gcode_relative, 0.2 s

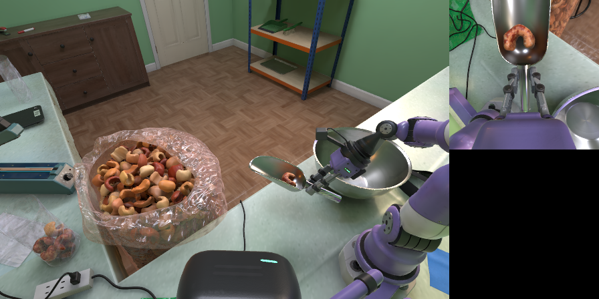R 201 13 893, 33 54 -78, 67 -71 -21, 18. Camera -3 397 1388, 62 -40 -68, -58 -81 -6

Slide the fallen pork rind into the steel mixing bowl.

G91 G1 X8.6 Y-22.0 Z15.5 A-1.1 B-0.2 C-13.6 S0.0
